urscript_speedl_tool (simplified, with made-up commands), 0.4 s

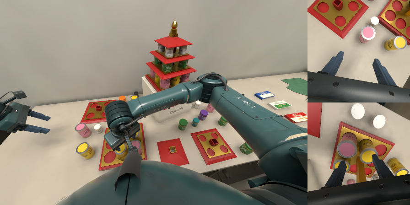R -116 414 193, -12 99 11, -71 0 -71, 63. L -491 394 267, 37 90 25, 57 0 -82, 72. Base. Head -10 44. Camera 1295, 0 69 72, 100 0 0

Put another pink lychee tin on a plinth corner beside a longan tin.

right: speedl(in_tool([0.042, -0.078, -0.034, 0.11, 0.09, 0.76]), a=5)
right: rq_move(108)
left: speedl(in_tool([0.135, 0.034, 0.139, -0.28, -0.08, 0.58]), a=5)
left: rq_move(88)
set_base([0.000, 0.000, 0.000])
set_head([0.00, 0.00])
